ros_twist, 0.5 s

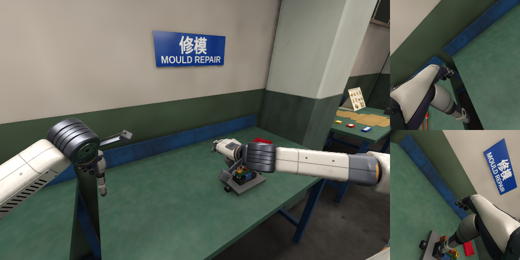R 516 -408 243, 41 -30 -86, 91 9 40, 96, tips 15 -12 123, 21 106 124, 4 106 125, -13 107 122, -28 104 102. L 625 -2 252, 0 0 -100, -100 0 0, 96, tips 15 12 123, 21 -106 124, 4 -106 125, -13 -107 122, -28 -104 102. Base. Head -31 24. Camera 129 -48 606, 78 -47 -41, -52 -86 0

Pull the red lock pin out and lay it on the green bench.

right_twist: {linear: {x: -0.059, y: 0.025, z: -0.077}, angular: {x: 0.45, y: 0.50, z: -0.25}}
right_gripper: {position: 0.096}
right_thumb: {thumb_x: 0.000, thumb_y: 0.000, thumb_z: 0.000}
right_index: {index_x: 0.000, index_y: 0.000, index_z: 0.000}
right_middle: {middle_x: 0.000, middle_y: 0.000, middle_z: 0.000}
right_ring: {ring_x: 0.000, ring_y: 0.000, ring_z: 0.000}
right_little: {little_x: 0.000, little_y: 0.000, little_z: 0.000}
left_twist: {linear: {x: 0.000, y: 0.000, z: 0.000}, angular: {x: 0.00, y: 0.00, z: 0.00}}
left_gripper: {position: 0.096}
left_thumb: {thumb_x: 0.000, thumb_y: 0.000, thumb_z: 0.000}
left_index: {index_x: 0.000, index_y: 0.000, index_z: 0.000}
left_middle: {middle_x: 0.000, middle_y: 0.000, middle_z: 0.000}
left_ring: {ring_x: 0.000, ring_y: 0.000, ring_z: 0.000}
left_little: {little_x: 0.000, little_y: 0.000, little_z: 0.000}
cmd_vel: {linear: {x: 0.000, y: 0.000}, angular: {z: 0.000}}
head: {pan: 0.00, tilt: 0.00}
